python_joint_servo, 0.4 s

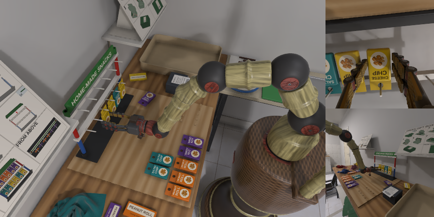R joints -2 38 59 62 3 -64 2, 846 18 888, 99 -2 -10, 2 100 5, 59. Torso joints 256. Base. Camera 401 652 1832, 16 -63 -76, -96 -28 2
arm.servo_j([-0.039, 0.663, 1.038, 1.089, 0.060, -1.125, 0.033])
arm.gripper.move(0.059)
torso.move(0.256)
base.move(0.000, 0.000, 0.000)

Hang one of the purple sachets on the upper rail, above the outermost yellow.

arm.servo_j([-0.043, 0.590, 1.019, 1.179, 0.080, -0.931, 0.022])
